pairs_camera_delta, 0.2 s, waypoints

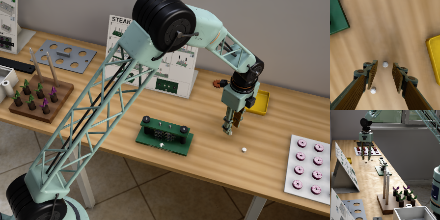R 275 64 1515, -2 64 77, 72 -53 46, 44. Base. Camera 1265, 1 -64 -77

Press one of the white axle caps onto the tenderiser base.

position x=+0 y=+1 z=+0 rotation rx=+0.1 ry=+0.3 rz=-0.4
